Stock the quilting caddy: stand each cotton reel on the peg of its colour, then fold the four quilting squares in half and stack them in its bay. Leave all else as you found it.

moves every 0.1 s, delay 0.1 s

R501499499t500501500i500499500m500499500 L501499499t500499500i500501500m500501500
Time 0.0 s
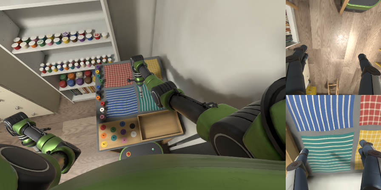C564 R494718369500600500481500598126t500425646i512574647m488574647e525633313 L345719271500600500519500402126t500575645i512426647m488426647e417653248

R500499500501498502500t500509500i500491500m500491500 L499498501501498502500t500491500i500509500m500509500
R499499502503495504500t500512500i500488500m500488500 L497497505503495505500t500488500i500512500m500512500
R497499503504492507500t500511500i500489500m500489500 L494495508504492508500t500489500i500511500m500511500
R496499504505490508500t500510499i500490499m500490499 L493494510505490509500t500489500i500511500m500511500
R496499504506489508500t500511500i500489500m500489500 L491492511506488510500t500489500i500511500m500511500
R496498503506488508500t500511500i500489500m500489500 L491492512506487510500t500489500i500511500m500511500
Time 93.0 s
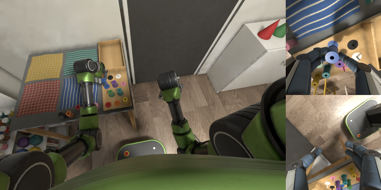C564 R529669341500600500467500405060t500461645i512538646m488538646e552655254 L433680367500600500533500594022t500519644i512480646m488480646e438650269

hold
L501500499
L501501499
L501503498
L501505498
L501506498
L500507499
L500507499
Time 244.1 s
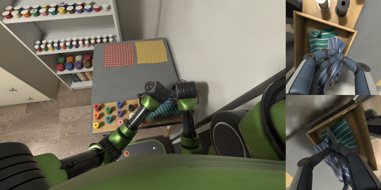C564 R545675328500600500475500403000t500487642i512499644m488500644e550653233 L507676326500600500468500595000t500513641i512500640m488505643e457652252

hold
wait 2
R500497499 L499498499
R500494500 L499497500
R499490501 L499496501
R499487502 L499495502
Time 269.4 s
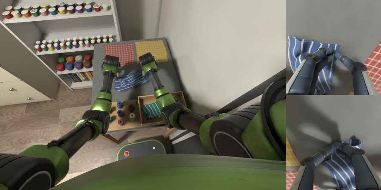C564 R499698390499600499505499400008t500489645i512510647m488517647e532646293 L447698385501600498474503597000t500512645i512492647m488498647e444642283

Rt500518492i500487494m500486495
Rt500528483i500480488m500478490 L500501499t500478485
Rt500526483i500478488m500478490 L500501499t500480487i500517490
L500502499
L500503499
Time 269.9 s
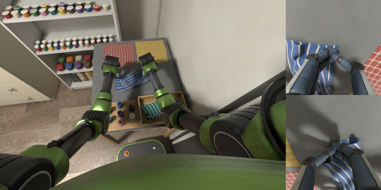C564 R499699389499600499505499400000t500496642i512506645m488507643e533646292 L448699384501600497474503597000t500501640i512501643m488502643e444642282

hold
R500501499 Lm500517490
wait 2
L500499499t500483490i500514492m500514492
L500496499t500495498i500502498m500502498
L500490499t500509503i500489502m500488502
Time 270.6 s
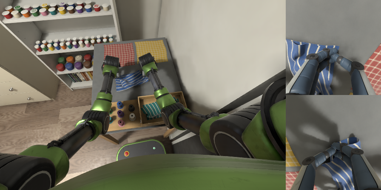C564 R499699390500600499505499400000t500496642i512505645m488507643e533646292 L447699384501600498474503597000t500502641i512502643m488502643e444642282

L500484499500499500500t500511504i500488503m500487503
L501484499500493500500t500518504i500482502m500481502
L501489499500486500500t500521503i500480502m500480502
L501493499500481501500
L500495499500478501500
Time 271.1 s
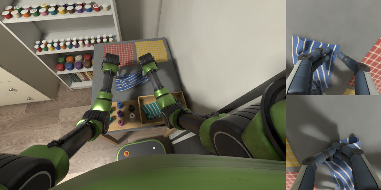C564 R499699389500600499505499400000t500496642i512505645m488507643e533646292 L448695384501600498466503594023t500521645i512481646m488481646e444642282

L500496499500477501500m500496500
L501496500501477500500
L501496499501477500500
L501497499500478501500
L501496499500477501500
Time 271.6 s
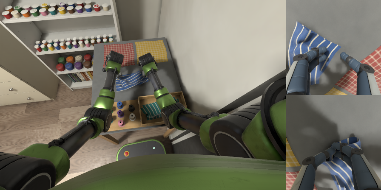C564 R499699389500600499505499400000t500496642i512505645m488507643e533646292 L448693384501600499438502579035t500527645i512475647m488475647e446640285

L501496499500477501500
L501496499500477500500
L501496499500478500500
L501496499500478500500
L501496499500477501500
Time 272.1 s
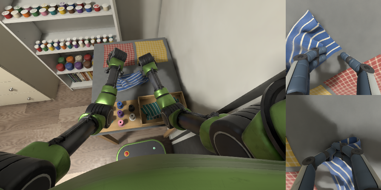C564 R499699389500600499505499400000t500496642i512505645m488507643e533646292 L448692384501600499417502555035t500527645i512475647m488475647e448637289

L501496499500477501500
L501495499500477501500
L501496499500477501500
L500496499500477501500
L501496499500477500500
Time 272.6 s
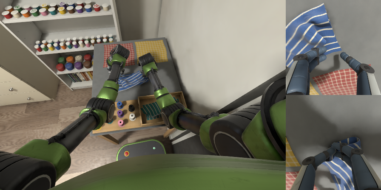C564 R499699389500600499505499400000t500496642i512505645m488507643e533646292 L449691384501600499403501526035t500527645i512475647m488475647e450633294

L501496499500478500500
L501496498500479500500
L500496498500482500500
L500497498500485500500
L500497499500489500500
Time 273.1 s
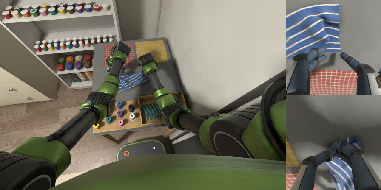C564 R499699389500600499505499400000t500496642i512505645m488507643e533646292 L449689383501600500400501497035t500527645i512475647m488475647e451628299

hold
hold
hold
hold
L501501500500499500500
L501504500
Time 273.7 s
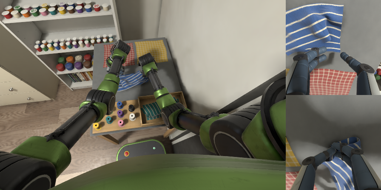C564 R499699389500600499505499400000t500496642i512505645m488507643e533646292 L449689383501600500401500489035t500527645i512475647m488475647e451626300

L502507500500498500500
L503509501501498500500
L503512501501497500500
L503513501501497500500
L502514500
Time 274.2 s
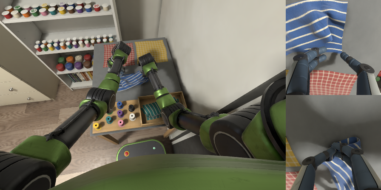C564 R499699389500600499505499400000t500496642i512505645m488507643e533646292 L450693384500600500401500486035t500527645i512475647m488475647e452625302

L501513499
L501510499
L500507499
L500504499
hold
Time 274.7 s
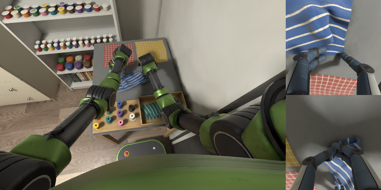C564 R499699389500600499505499400000t500496642i512505645m488507643e533646292 L450697384500600500401501485035t500527645i512475647m488475647e452623303

hold
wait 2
L500500499
L500501499
L500503499
L500504499
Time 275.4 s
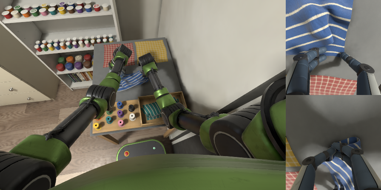C564 R499699389500600499505499400000t500496642i512505645m488507643e533646292 L450698384500600500401501485035t500527645i512475647m488475647e452623304

L500504499
hold
hold
hold
L499503498t500499501
L499502498t500497500i500502500m500502500
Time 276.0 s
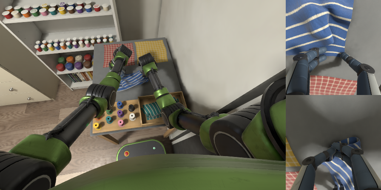C564 R499699390499600499505499400000t500496642i512505645m488507643e532646292 L450698385500600501401500485035t500527645i512475646m488475646e452622305

Lt500493499i500505499m500506499
Lt500490497i500509498m500509498
Lt500492498i500507499m500506499
Lt500497499i500505499
L499501498t500501501i500504500
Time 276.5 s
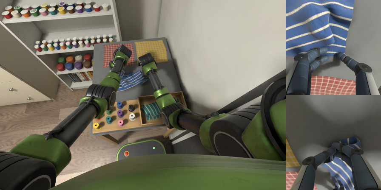C564 R499699389499600499505499400000t500497642i512505645m488507643e532646292 L451699385501600501401501485021t500518643i512478646m488482645e452622304

Lt500508502i500496501m500493501
hold
Li500495501
Lt500504501i500495501m500496501
L500502498t500504501m500497501
L500503498500500499500m500497501
Li500496501m500496501
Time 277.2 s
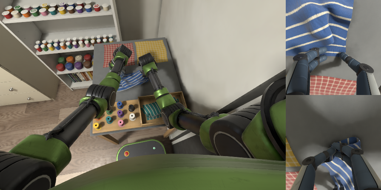C564 R499699389500600499505499400000t500496642i512505645m488507643e533646292 L450698385501600501401501485031t500524645i512476646m488477646e452622304

Lt500504502i500495502
L499504498m500496501
Lt500505502
L499504498
L499503498t500498501i500503501m500503501
Lt500496500i500505500m500505500
Lt500495500i500506500m500506500
Lt500494499i500507499m500507499
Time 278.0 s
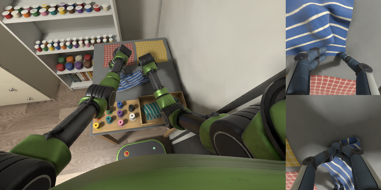C564 R499699389499600499505499400000t500496642i512505645m488507643e532646292 L450698385502600501401502485030t500523646i512476647m488476647e452622304

Lt500494499i500507499m500507499
Lt500495500i500507499m500507499
Lt500496500i500502499
Lt500496501m500506500
Lt500496501m500506500
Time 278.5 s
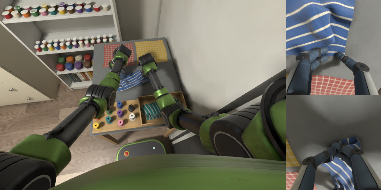C564 R499699389499600499505499400000t500496642i512505645m488507643e532646292 L450698385502600501401502485019t500516645i512478647m488481647e452622304

Lt500496500i500501500m500505500
L500504498t500495500m500506499
L500504498t500494499m500507499
Lm500502500
Lt500495500
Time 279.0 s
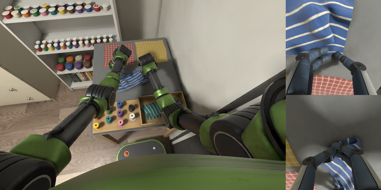C564 R499699389499600499505499400000t500496642i512505645m488507643e532646292 L451698385502600501401502485011t500510645i512479647m488485647e452622304

Lt500496500
Lt500496500i500499500
L499503497t500495500
Lt500495500
Lt500496498i500504499m500505498
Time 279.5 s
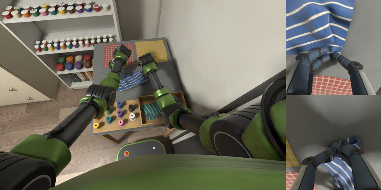C564 R499699389499600499505499400000t500496642i512505645m488507643e532646292 L451698385502600501401502485005t500504645i512479647m488485647e452622304

Lt500485491i500515495m500515494
Lt500476483i500523491m500524489
Lt500476482i500523490m500524489
L498503498
Lt500480485m500517491
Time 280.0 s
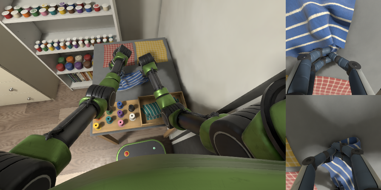C564 R499699389500600499505499400000t500497642i512505645m488507643e532646292 L451699385502600501401502485000t500496640i512485644m488494644e452622304

Lt500481486
L498503498
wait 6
R500498499 L498500498
R500494499 L498496498
R500488499 L499489498
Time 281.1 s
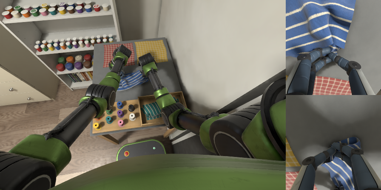C564 R499699389499600499505499400000t500497642i512505645m488507643e532646292 L450699385502600500401502485000t500496640i512485644m488495643e452622304

R500482499 L499482498
R500476498 L500475497
R501473498 L500472496500501500500
R501471497 L501472495500505501500
R501471497500501499500 L501473494500511501500
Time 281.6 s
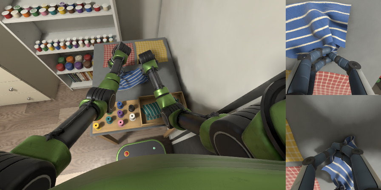C564 R499691389499600499505499400000t500497642i512505645m488507643e533646291 L451691384502600501401502485000t500496640i512485644m488495643e452625301

R500471495 L501474493500516501500
R500471494500502499500 L501474492500519501500
R501471493 L501473491500520501500
R501471493501502500500 L502472490500520501500
R501471492 L502471490500520502500
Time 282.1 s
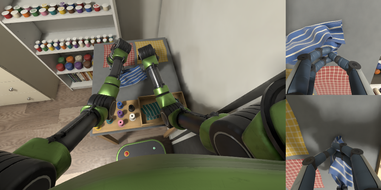C564 R500681387500600499503499400000t500497642i512505645m488507643e532646292 L451682382501600500400501505000t500496640i512485644m488495643e452631295

R501471492500502500500 L502472489500520502500
R501472491500502499500t500522486 L502472488500520501500
R502472490 L502472488500519500500
R502473488 L502472487500518500500
R502472487500501500500 L502472487500518500500
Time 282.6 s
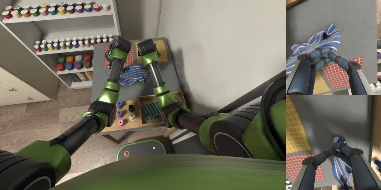C564 R500669384500600500501500400000t500497642i512505645m488507643e531646292 L452670378499600501405499532000t500495640i512485645m488495643e451636289

R502473487500502500500 L502472486500518500500
R502473487 L502473486500517500500
R502475488 L502474488500516500500
R502478490500501500500 L501477489500514501500
R501482492 L501482491499511501500
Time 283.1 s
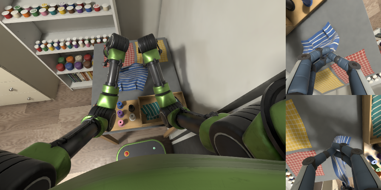C564 R501659379500600500499500400000t500497642i512505645m488507643e531645293 L453659373500600501416499554000t500495640i512485645m488495643e451639286

R501487493500501500500 L501487493499508500500
R500492495 L501491495500505500500
L500495497
hold
hold
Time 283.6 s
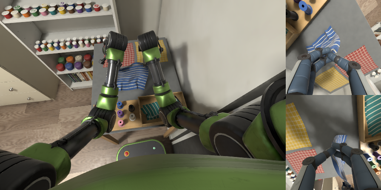C564 R501654377500600500498500400000t500497642i512505645m488507643e530645293 L454654371499600501423499563000t500495639i512485645m488495643e451639284

hold
R501499499
R501495499e500495502 L500496499e500495502
R501488499e500488502 L500489499e500488502
R500479499e499479502 L500479499e500479502
R500471499e499473503 L500471499e500473503
R500466499e498470504 L499465499e500470504
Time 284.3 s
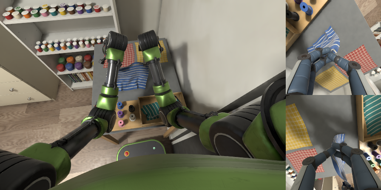C564 R501652377500600500498500400000t500497642i512505645m488507643e530644293 L454653370499600501423499563000t500495639i512485645m488495643e451638284

R500468499e499470504 L499467499e500470503
R500469499e499471503 L499469499e500471502
R500472499e499472502 L500473498e500472501
R500472499e499472502 L500472498e500472501
R500473499e500472501 L500473498e500472501
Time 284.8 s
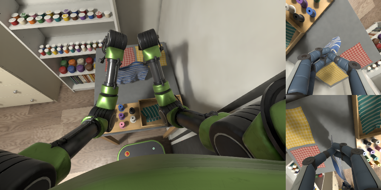C564 R508647376500600500499500400000t500497642i512505645m488507643e537640293 L460648369499600501422499563000t500495639i512485645m488495643e458634283

R500475498e500472500 L500474499e499472500
R500480498e501474498 L500480499e499474499
L500488499
R500494499
hold
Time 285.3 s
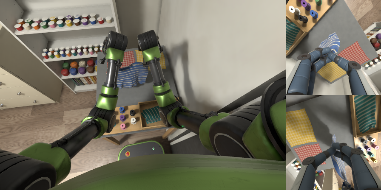C564 R507652380500600500497500400000t500497642i512505645m488507643e536643296 L460652374499600501423499564000t500495639i512485645m488495643e457638288

hold
hold
hold
hold
hold
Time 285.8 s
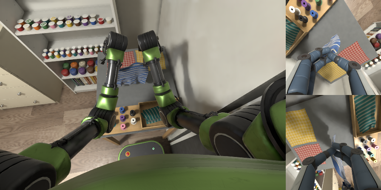C564 R505649381500600500497500400000t500497642i512505645m488507643e534641296 L458650374499600501423499564000t500495639i512485645m488495643e455635288

hold
hold
hold
hold
hold
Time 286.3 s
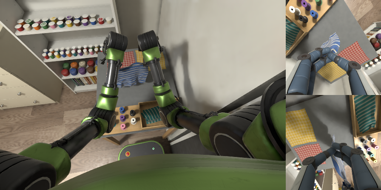C564 R505649381500600500497500400000t500497642i512505645m488507643e534641296 L458650374499600501423499564000t500495639i512485645m488495643e455635288

hold
hold
R503499498500501499500 L502499498
R507499497 L506499497500501500500
R512500495500502499500 L511499495500502500500
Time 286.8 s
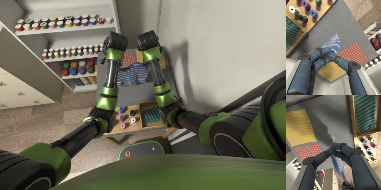C564 R505649381501600500497500400000t500497642i512505645m488507643e534641296 L458650374499600501423499564000t500495639i512485645m488495643e455635288

R516500494500502498500 L515499494500503500500
R520500493501503497500 L520498492500504500500
R523500492501503497500 L523498492500505500500
R525500491501504497500 L525499491500505500500
R525500491501504497500 L525499491500505500500
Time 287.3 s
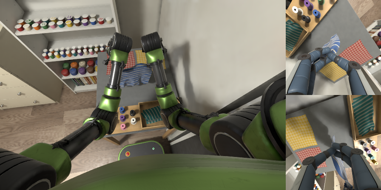C564 R512649379503600501494501400000t500497642i512505645m488507643e536642294 L464650372499600501426499567000t500495639i512485645m488495643e457635287

R525500491501504496500 L525499491499505500500
R525501491501504496500 L525499491499505499500
R525501491501504496500 L525499491500505499500
R526500491501504496500 L526499491500505499500
R526500491501504496500 L526499491500505500500
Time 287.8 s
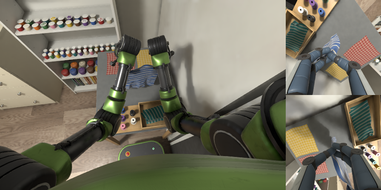C564 R522650376508600502489503401000t500497642i512505645m488507643e539644290 L474649369500600500431500572000t500494639i512485645m488495643e460636285

R526500491501504497500 L526499491500505500500
R525500491501504497500 L525499491500505500500
R525501491500504497500 L525499491500505500500
R525500491501504496500 L525499491500505500500
R525500491501504496500 L525499491500505500500
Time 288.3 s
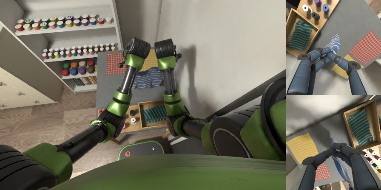C564 R532650372512599502484504401000t500497642i512505645m488507643e542646286 L485649366500600500436500577000t500494639i512485645m488495643e464636284

R525501490501505495500 L524499491500506500500
R524501489501505495500 L524500489500507499500
R523502487501505495500 L523500488500507499500
R522502485501504496500 L522501485500506499500
R520502483501503497500 L520501483
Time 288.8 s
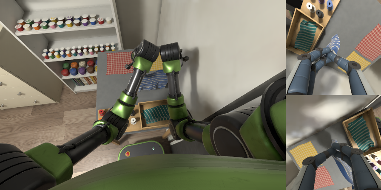C564 R542651369518598503478507403000t500497642i512505645m488507643e545648282 L495650363500600500443500582000t500494639i512485645m488495643e468635282

R519503481 L518502480
R516504479 L514504478
R513505476 L511505476
R509505475 L508505474
R506505474 L505505473
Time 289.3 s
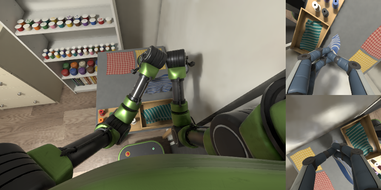C564 R550653360520598503475508403000t500497642i512505645m488507643e548650271 L503651354501600500445500584000t500494639i512485645m488495643e470638276

R504506473 L503506473
R504506473 L502506473
R503508474 L502508473
R503510475 L502510474
R503513476 L502513475
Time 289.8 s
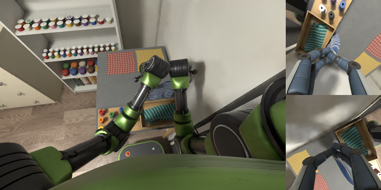C564 R552655351521598503475508403000t500497642i512505645m488507643e550651262 L505653345501600500445500584000t500494639i512485645m488495643e468641271

R503515477 L502515477
R502517479 L501517478
R502518479 L501518479
R502518480 L501518479
R502518479 L501518479
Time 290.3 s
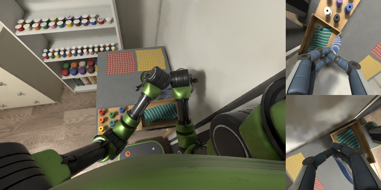C564 R553662343521598503475508403000t500497642i512505645m488507643e552651250 L506660337501600500445500584000t500494639i512485645m488495643e465644264

R502518479 L501518479
R502518479 L501518479
R503518479 L502518479
R503518480 L501518479
R502518480 L501518479
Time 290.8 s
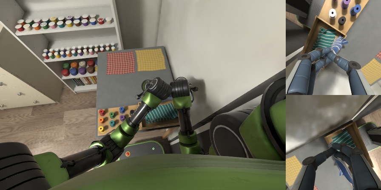C564 R555669335521598503475508403000t500497642i512505645m488507643e555649238 L507667329501600500445500584000t500494639i512485645m488495643e462647258

R502518480 L501519479
R502518479 L501518479
R502518479 L501519479
R502518479 L502518479
R502518479 L502518479
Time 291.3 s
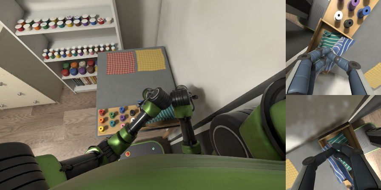C564 R556677326521598503475508403000t500497642i512505645m488507643e558645225 L509675320501600500445500584000t500494639i512485645m488495643e457649251

R503518479 L502518479
R503518480 L501518479
R502517481 L501517480
R502515483 L501515482
R502512486 L501512485
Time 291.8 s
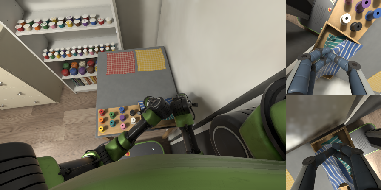C564 R557684319521598503475508403000t500497642i512505645m488507643e561640216 L510682312501600500445500584000t500494639i512485645m488495643e453650246

R501509490 L500509489
R500506494 L499506493
R500503497
hold
hold
